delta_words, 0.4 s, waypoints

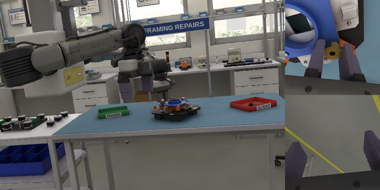R -34 155 936, 0 100 0, 63 0 78, 94. L 68 311 1542, 0 100 0, -92 0 -40, 26. Base. Camera 412, -2 18 98, 99 12 0

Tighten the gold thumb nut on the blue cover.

R right 0 L left 1 tipaway 0 open 15 B500500500
